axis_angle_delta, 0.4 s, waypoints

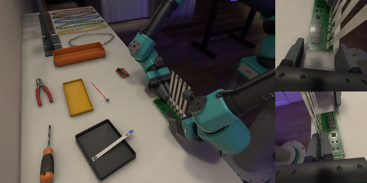R 643 -73 41, -13 90 -41, 99 14 -1, 6. L 641 51 30, 11 -78 -62, -99 -14 -1, 69. Camera 912 395 517, -23 -72 -66, -95 30 1

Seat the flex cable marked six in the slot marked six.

right position: 0.2 -1.6 0.5; rotation: 0.95 0.06 0.30 0.1; gripper: 0.8
left position: -0.3 1.5 0.7; rotation: 0.09 0.15 -0.98 0.1
